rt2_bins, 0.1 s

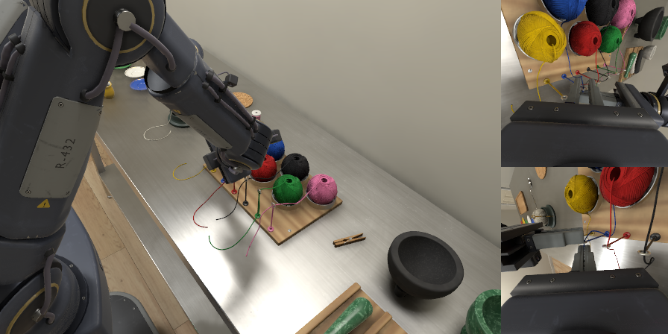R 476 -52 95, 16 68 -72, -3 -72 -69, 0. L 509 -44 101, -3 -67 -74, -9 -74 67, 15. Camera 158 -535 609, 48 55 -68, 77 -64 3

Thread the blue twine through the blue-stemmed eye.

0 128 128 128 128 128 128 247 127 130 131 128 128 128 220
